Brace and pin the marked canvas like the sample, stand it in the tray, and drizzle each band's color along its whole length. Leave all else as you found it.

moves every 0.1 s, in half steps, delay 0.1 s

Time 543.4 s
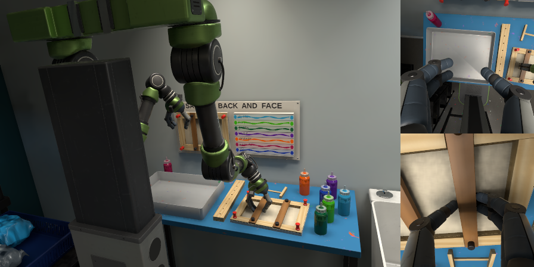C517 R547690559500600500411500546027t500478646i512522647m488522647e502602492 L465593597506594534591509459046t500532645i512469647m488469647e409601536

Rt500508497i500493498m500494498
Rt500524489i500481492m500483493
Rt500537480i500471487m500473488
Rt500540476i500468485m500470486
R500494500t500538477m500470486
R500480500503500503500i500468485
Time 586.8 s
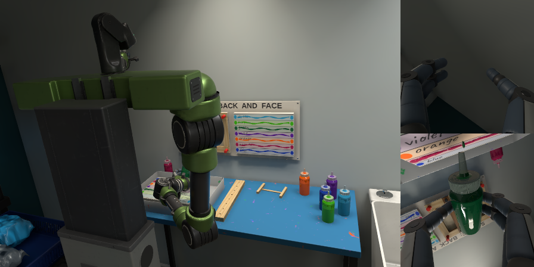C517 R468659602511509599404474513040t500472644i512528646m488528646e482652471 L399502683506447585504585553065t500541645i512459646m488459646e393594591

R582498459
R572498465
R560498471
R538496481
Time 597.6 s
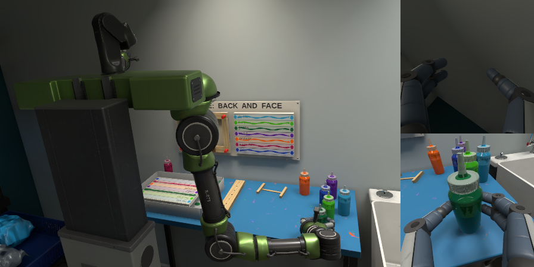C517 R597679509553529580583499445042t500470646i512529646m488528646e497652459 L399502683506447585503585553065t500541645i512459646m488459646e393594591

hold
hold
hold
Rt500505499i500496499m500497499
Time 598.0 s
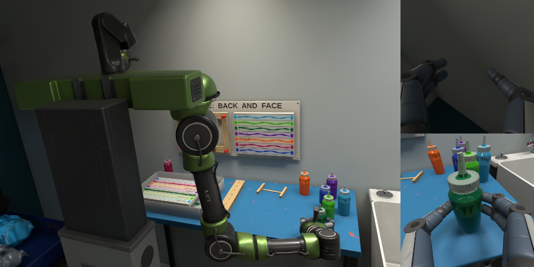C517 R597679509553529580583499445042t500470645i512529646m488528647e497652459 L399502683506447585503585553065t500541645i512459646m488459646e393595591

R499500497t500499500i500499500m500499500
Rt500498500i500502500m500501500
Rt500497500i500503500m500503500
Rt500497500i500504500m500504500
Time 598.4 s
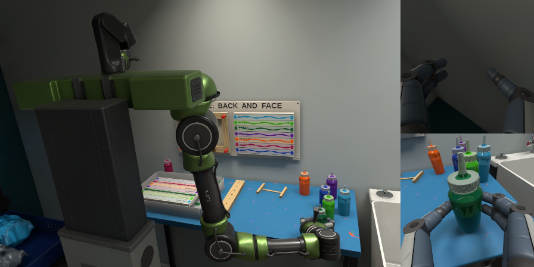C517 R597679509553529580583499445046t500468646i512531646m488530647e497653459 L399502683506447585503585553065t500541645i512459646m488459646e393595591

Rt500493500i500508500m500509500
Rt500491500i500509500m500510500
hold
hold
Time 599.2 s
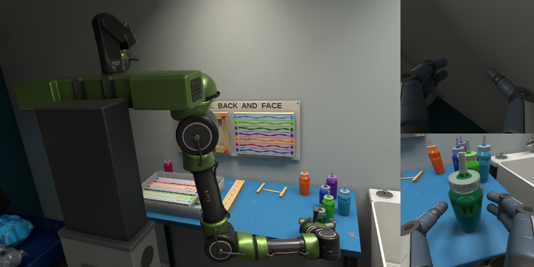C517 R596679508553529580583499445066t500458646i512540646m488541647e496653459 L399502683506447585503585553065t500541645i512459646m488459646e393594591

R449464437488508511500
R441452447471516524500
R448444479454526538500
R460440514438536547500
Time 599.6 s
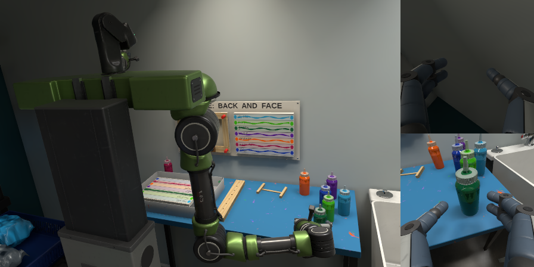C517 R588673500555545570579500439065t500459646i512540646m488540647e486653459 L399502683506447585503585553065t500541645i512459646m488459646e393595591

R466438535432544549500
R473444546431554543500
R482452557434566529500
R496466572439574514500
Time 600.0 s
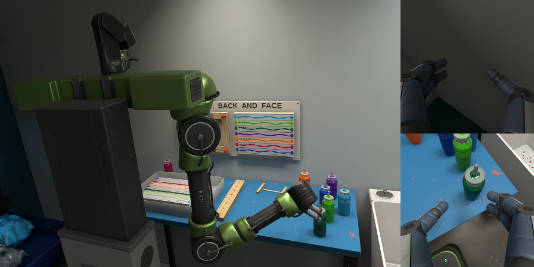C517 R583665506553580528559489420064t500459646i512540646m488540647e487653459 L399502683506447585503585553065t500541645i512459646m488459646e393595591

R510478585444580497500
R519486598456582480500
R524492607471582461500
R529504604489574442500
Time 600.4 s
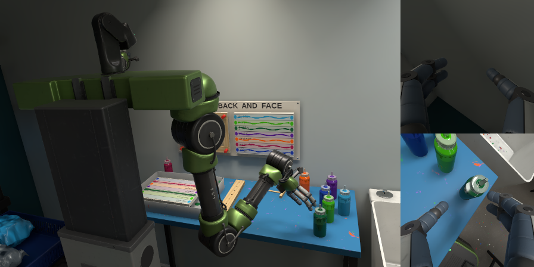C517 R586662520560577478516462409064t500459646i512540646m488540647e497652467 L399502683506447585503585553065t500541645i512459646m488459646e393594591

R539520588508562429500
R549540562527540423500
R556558535544518424500
R554564515549498434500
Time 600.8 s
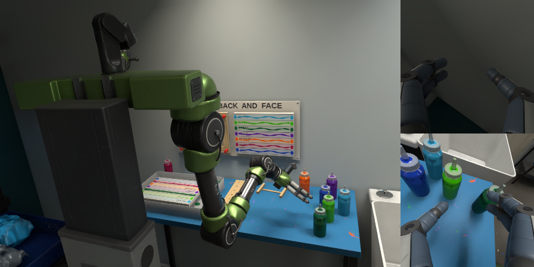C517 R594666533577552464474474407064t500459646i512540646m488540647e495652469 L399502684506447585504585553065t500541645i512459646m488459646e392594591

R541556505542488448500
R527540500529488467500
hold
hold
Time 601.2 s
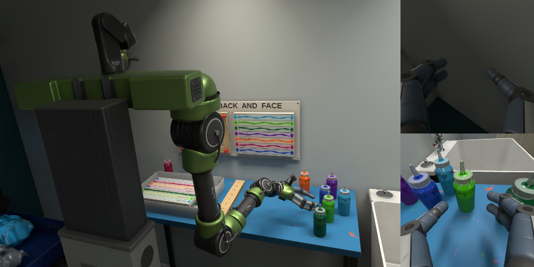C517 R600673535590538477476500403064t500459646i512540646m488540647e491653463 L399502683506447585503585553065t500541645i512459646m488459646e392594591

hold
hold
hold
hold
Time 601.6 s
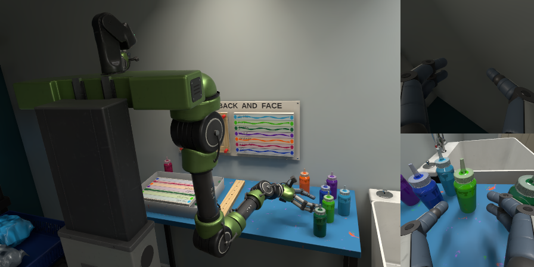C517 R600673535590538478476500403064t500459646i512540646m488540647e491653463 L399502683506447585503585553065t500541645i512459646m488459646e392595591

hold
R501500496
hold
R501500496
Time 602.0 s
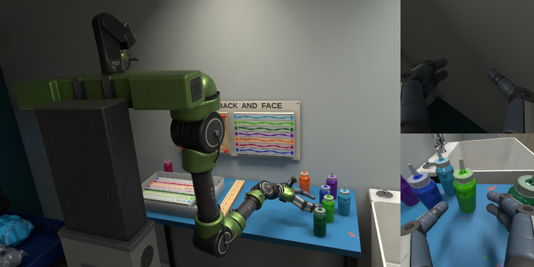C517 R600673535590538478476500403064t500459646i512540646m488540647e491653463 L399502683506447585503585553065t500541645i512459646m488459646e393595591

hold
hold
R513504494
R528512490
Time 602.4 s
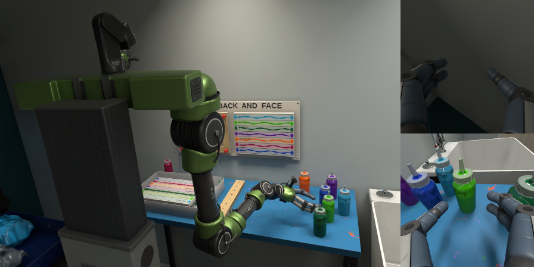C517 R600674534590538478476500403064t500459646i512540646m488540647e491653463 L399502683506447585503585553065t500541645i512459646m488459646e393595591

R550520487
R561524486
R562524484
R550520487t500504500i500496500m500496500
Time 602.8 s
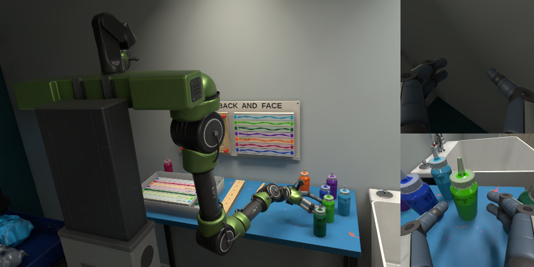C517 R609677532590538478476500403064t500459646i512540646m488540647e494652466 L399502683506447585503585553065t500541645i512459646m488459646e393595591

R532512491t500512500i500488500m500488500
Rt500512500i500488500m500488500
Rt500512500i500488500m500488500
Rt500501500i500501500m500500499
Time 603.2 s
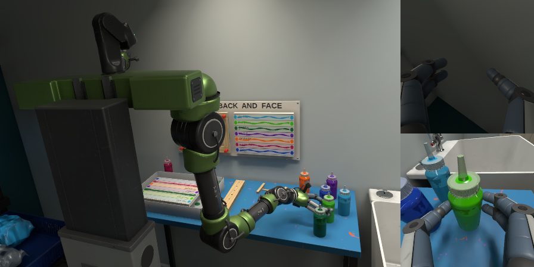C517 R614679532590538478476500403044t500469646i512530647m488530647e496652467 L399502683506447585503585553065t500541645i512459646m488459646e392594591

Rt500503499i500501500m500499499
Rt500506498i500498499m500496499
Rt500508498i500495499
R499496497t500509498i500493499m500492499
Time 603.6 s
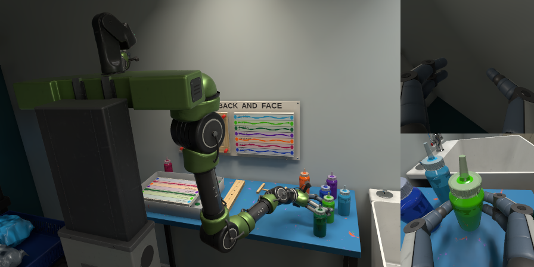C517 R614679532590538478476500403044t500470645i512530646m488531646e496652467 L399502683506447585503585553065t500541645i512459646m488459646e392595591

R499480497m500491499
R492462499497498497500
R462444513486490491500
R425438530471482484500
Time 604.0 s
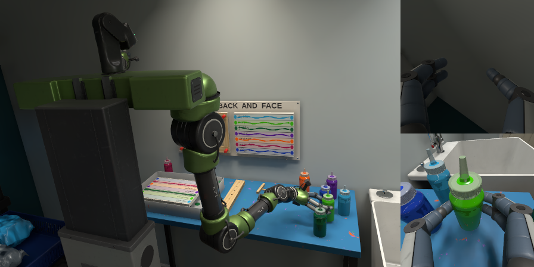C517 R612674532591536478477498403042t500470645i512529646m488530647e495652466 L399502683506447585503585553065t500541645i512459646m488459646e393595591

R386444547457474478500
R365456555448468473500
R353468560442466471500
R351472559443464469500
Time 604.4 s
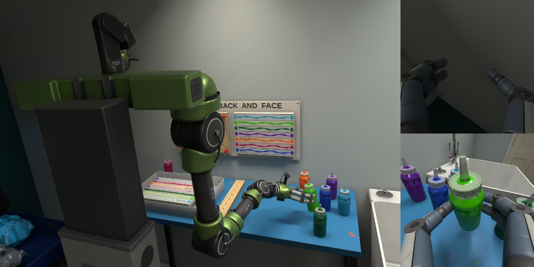C517 R592666541597518487492473404042t500470645i512529646m488530647e488653459 L399502683506447585503585553065t500541645i512459646m488459646e393595591

R351474559443464467500
R353474560444464465500
R353474560445464463500
R353472560447464462500
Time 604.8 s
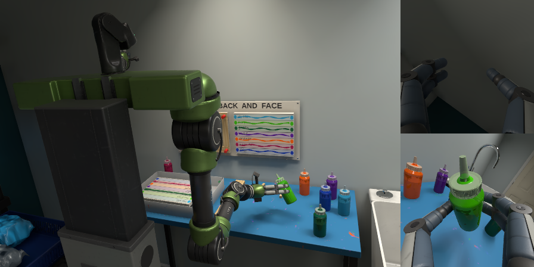C517 R567661552600497505502444417042t500470645i512529646m488530647e485653452 L399502683506447585503585553065t500541645i512459646m488459646e393595591

R351472559448464460500
R353472560450464459500
R353474560451464457500
R354474560452464455500
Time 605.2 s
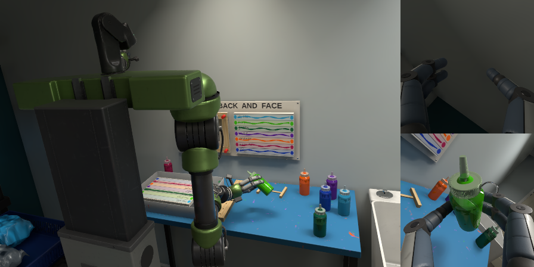C517 R542656562593479529502422438042t500470645i512529646m488530647e487652449 L399502683506447585504585553065t500541645i512459646m488459646e393594591

R353474560454464454500
R354474560455464452500
R353476560457464450500
R354480562457464450500
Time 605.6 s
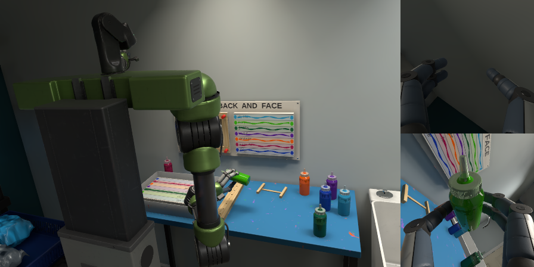C517 R517652573577467554489409460042t500470645i512529646m488530647e489653451 L399502683506447585504585553065t500541645i512459646m488459646e393594591

R352488561460466449500
R354494562460466447500
R354498562463466446500
R354500560465466447500
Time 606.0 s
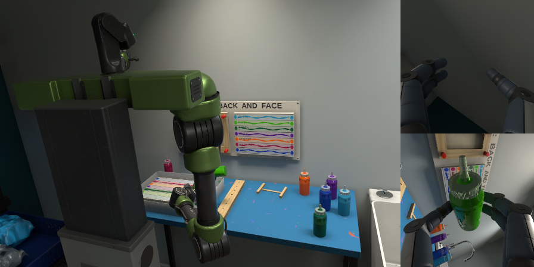C517 R491651585553462576467408477042t500470645i512529646m488530647e488653458 L399502683506447585504585553065t500541645i512459646m488459646e393594591

R354504560465466447500
R354504560467468445500
R356502563470468444500
R356502563472468443500
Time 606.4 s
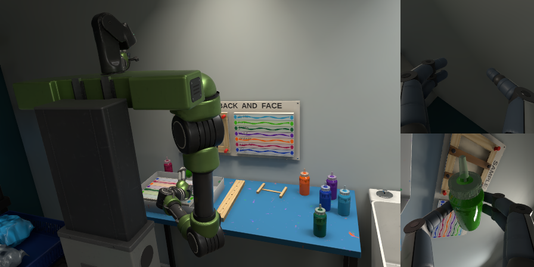C517 R466651596526466590443419486042t500470645i512529646m488530647e483652467 L399502683506447585504585553065t500541645i512459646m488459646e393594591

R356502563474468443500
R354502562475470441500
R354500562477470440500
R356500563479472441500
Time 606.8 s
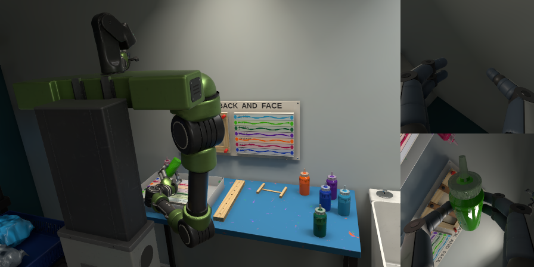C517 R440652607499476597421441485042t500470645i512529646m488530647e475650478 L399502683506447585504585553065t500541645i512459646m488459646e393594591

R354502562482472439500
R356502563484472440500
R356500561486472441500
R368502556486476445500
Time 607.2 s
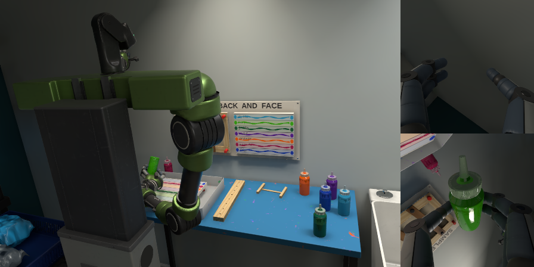C517 R415654618477490597408469475042t500470645i512529646m488530647e464644491 L399502683506447585504585553065t500541645i512459646m488459646e393594591

R401512540490482459500
R440524523493488475500
R474522508
R494512500
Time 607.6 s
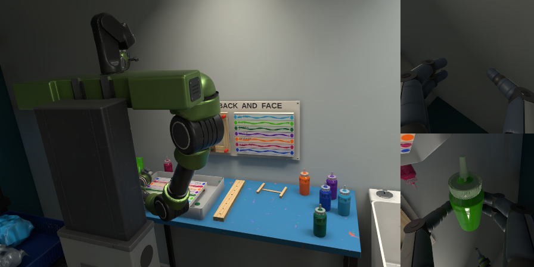C517 R401657624468500595406486469042t500470645i512529646m488530647e456638499 L399502684506447585504585553065t500541645i512459646m488459646e393594591

hold
hold
hold
hold
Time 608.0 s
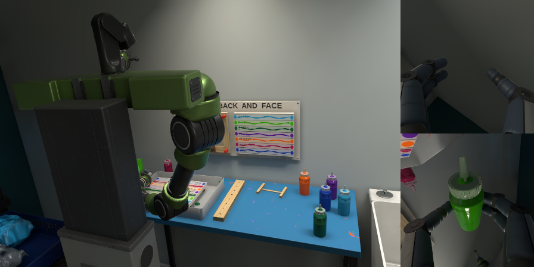C517 R401658624468500595406486468042t500470645i512529646m488530647e456638499 L399502683506447585504585553065t500541645i512459646m488459646e393594591

hold
hold
R501496498
hold
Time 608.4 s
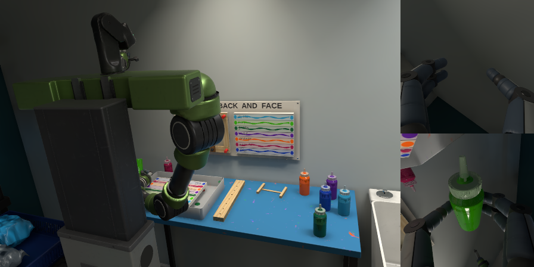C517 R401658624468500595406486468042t500470645i512529646m488530647e456638499 L399502683506447585504585553065t500541645i512459646m488459646e393594591

hold
hold
R516498488t500511497i500492498m500490497
R534500479t500520494i500485496m500483495
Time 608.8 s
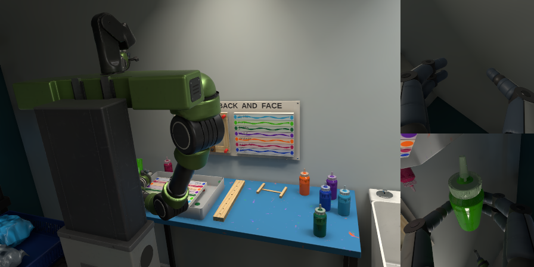C517 R401657624468500595406486468042t500470645i512529646m488530647e456638499 L399502683506447585504585553065t500541645i512459646m488459646e393594591

R564502466t500528489i500479493m500476492
R586498456
R605498450t500528490i500479494
R610496447m500476493
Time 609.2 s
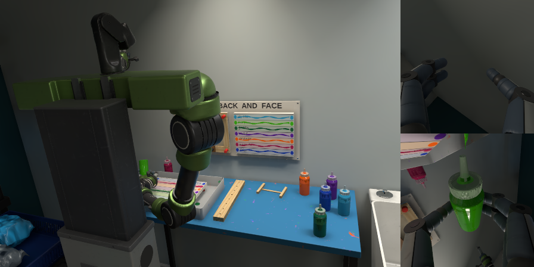C517 R414658618468500595406486468040t500472644i512528646m488529646e466645489 L399502683506447585504585553065t500541645i512459646m488459646e393594591

R613498448
R611498448
R609498449
R603496449
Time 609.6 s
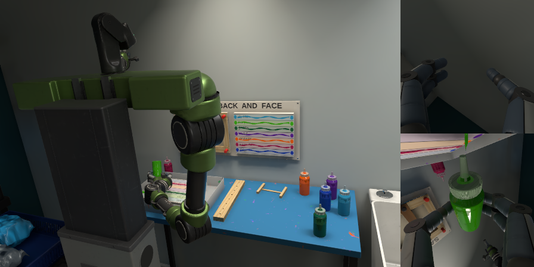C517 R433658609468500595406486468040t500472644i512528646m488529646e478651476 L399502683506447585504585553065t500541645i512459646m488459646e393594591

R595496453
R590498456
R587498459
R587498459
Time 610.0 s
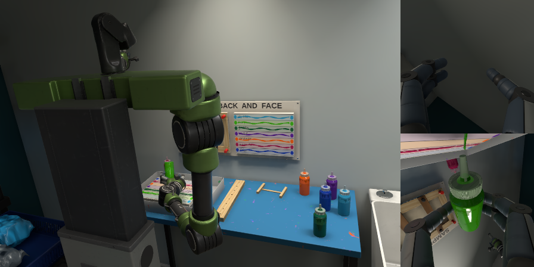C517 R448658602468500595406486468040t500472644i512528646m488529646e485653465 L399502683506447585504585553065t500541645i512459646m488459646e393595591

R587498459
R587498459
R587498459
R585498458
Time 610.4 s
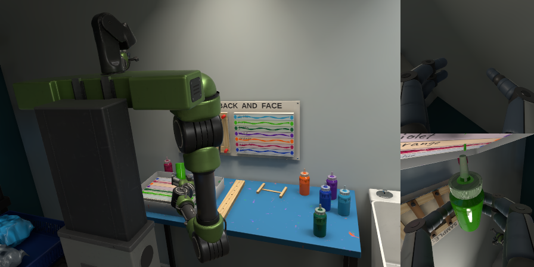C517 R463658596468500595406486468040t500472644i512528646m488529646e489653454 L399502683506447585504585553065t500541645i512459646m488459646e393595591

R573498463
R560498469
R538498481
hold
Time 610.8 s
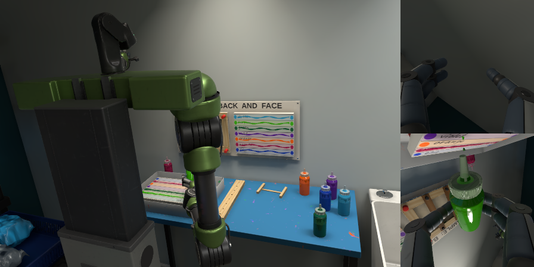C517 R474658590468500595406486468040t500472644i512528646m488529646e490652447 L399502683506447585504585553065t500541645i512459646m488459646e393595591

hold
hold
hold
hold
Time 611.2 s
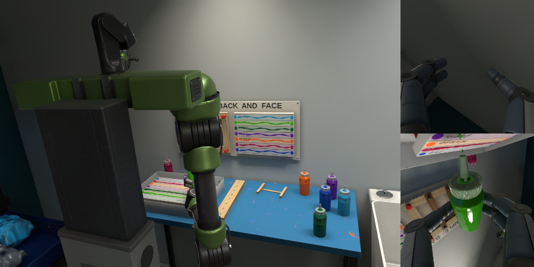C517 R474658590468500595406486468040t500472644i512528646m488529646e490652446 L399502683506447585504585553065t500541645i512459646m488459646e393595591

hold
hold
hold
hold
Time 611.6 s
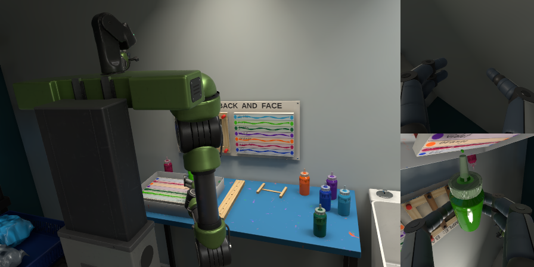C517 R474658590468500595406486468040t500472644i512528646m488529646e490652446 L399502683506447585504585553065t500541645i512459646m488459646e393594591

hold
hold
hold
hold
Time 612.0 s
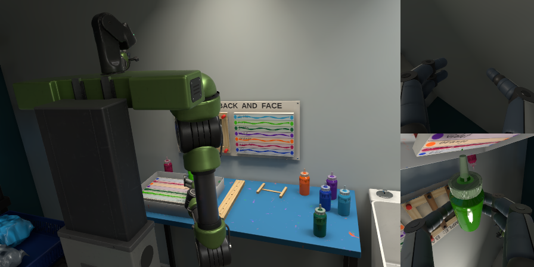C517 R474658590468500595406486468040t500472644i512528646m488529646e490652446 L399502683506447585504585553065t500541645i512459646m488459646e393594591

hold
hold
hold
hold
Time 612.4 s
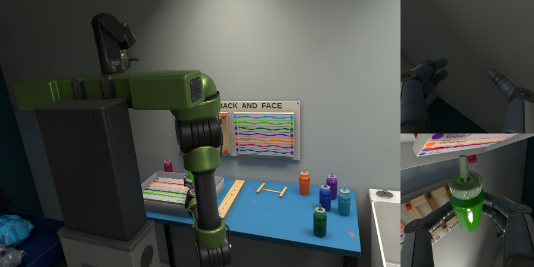C517 R474658590468500595406486468040t500472644i512528646m488529646e490652446 L399502683506447585504585553065t500541645i512459646m488459646e393595591

hold
R506482496501502503500
R518466491505504510500t500521494i500482495m500481495
R550456476513512532500t500517496i500486496m500484496
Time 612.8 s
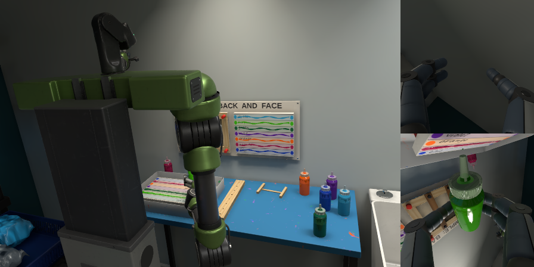C517 R475656590469499595406484469040t500472644i512528646m488529646e490652446 L399502683506447585504585553065t500541645i512459646m488459646e393595591

R582458461522520555500t500514497i500488497m500486497
R609460449529528574500t500513498i500490498m500488497
R621464444534532583500t500512497i500491498m500489497
R625474444536532583500t500511498i500493499m500490498
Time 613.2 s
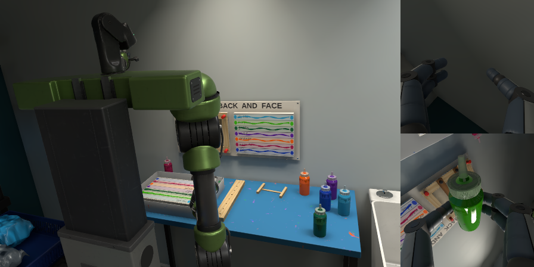C517 R491649583486477596414455477041t500470645i512528646m488529646e489651439 L399502683506447585504585553065t500541645i512459646m488459646e393595591

R625488444539534582500t500510498m500491498
R627504444541534581500i500494499
R627518444546536580500t500510498m500492498
R627528446548536579500
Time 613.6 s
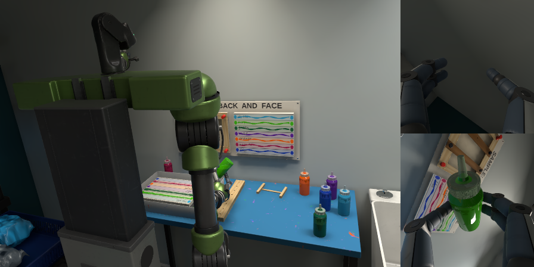C517 R513648574521457588439425477042t500470646i512528646m488529646e487650435 L399502683506447585504585553065t500541645i512459646m488459646e393595591

R625530446551536577500t500509498
R626530448552536574500
R627528446554538572500i500495499
R626528448557538571500m500493499
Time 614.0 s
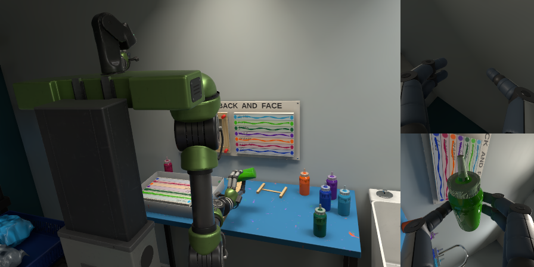C517 R535653565558451565468413462042t500469646i512528646m488529646e484650438 L399502683506447585503585553065t500541645i512459646m488459646e393594591

R626526448559538570500
R626526448560538568500
R626526448561538566500
R626526448563540565500
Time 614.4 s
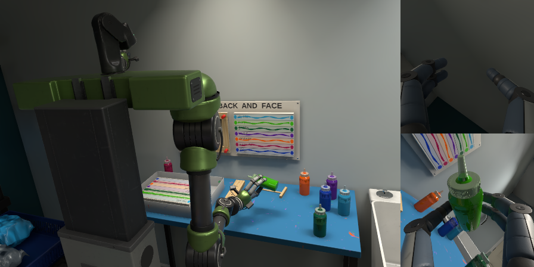C517 R557658556586463534491422438042t500470646i512528646m488529646e483652444 L399502683506447585503585553065t500541645i512459646m488459646e393594591

R628524449564540561500
R628522449567542559500
R628522449568542556500
R628522449569542554500
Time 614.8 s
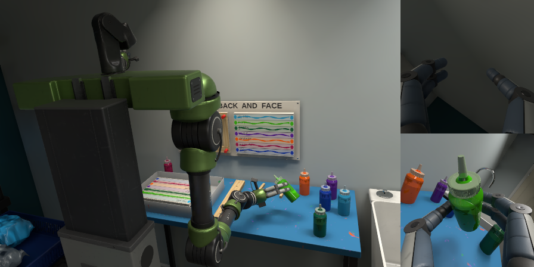C517 R579663547599489502496449414042t500470646i512528646m488529646e485653453 L399502683506447585503585553065t500541645i512459646m488459646e393594591

R628522449569542552500
R625522450570540550500
R618526452566538544500
R590534462550528533500
